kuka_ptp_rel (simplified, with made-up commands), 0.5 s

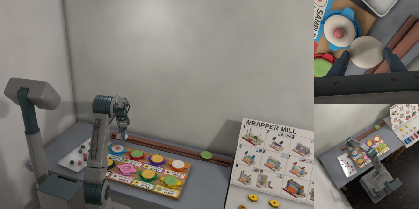R joints -11 25 2 96 -1 59 67, 562 114 88, 0 0 -100, 80 60 0, 71. Torso joints 480. Base. Camera -743 -559 1071, 84 29 -46, 34 -94 3

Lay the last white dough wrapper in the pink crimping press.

PTP_REL {A1 4.80, A2 -14.20, A3 -1.18, A4 20.90, A5 1.00, A6 -6.93, A7 -8.29}
GRIP(69.7)
